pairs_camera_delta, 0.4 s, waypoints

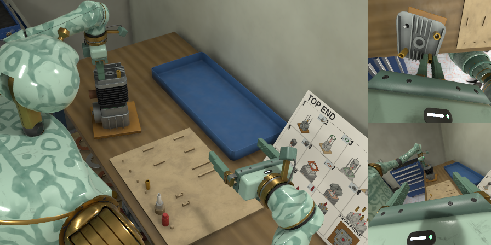R 115 61 1052, -44 -52 74, 90 -21 38, 110. L -263 -153 1572, 1 77 64, 23 62 -75, 11. Base. Camera 1109, -1 -77 -64

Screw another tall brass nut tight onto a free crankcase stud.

R: position x=+0 y=+0 z=+0 | L: position x=+0 y=+0 z=-1 rotation rx=+0.0 ry=+1.5 rz=+1.3 grip=+11 | base forward=+0 left=+0 turn_left=+0.0
